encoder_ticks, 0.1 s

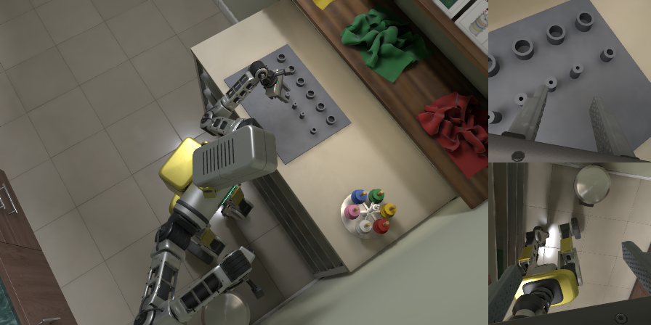R joints 141 49 -90 110 137 -112 71, 280 -189 473, 0 0 -100, 0 -100 0, 110. L joints -43 1 103 124 -102 93 -38, 21 548 166, 56 28 -78, 44 -90 -1, 47. Torso joints 464. Base. Camera 328 -242 1666, -18 27 -95, 82 57 1
3648,2604,1028,3304,3610,775,2859,110,1558,2063,3215,3456,892,3109,1620,47,464,0,0,2048

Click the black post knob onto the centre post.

3648,2603,1028,3304,3610,776,2860,110,1546,2035,3254,3372,903,3097,1540,47,465,0,0,2048
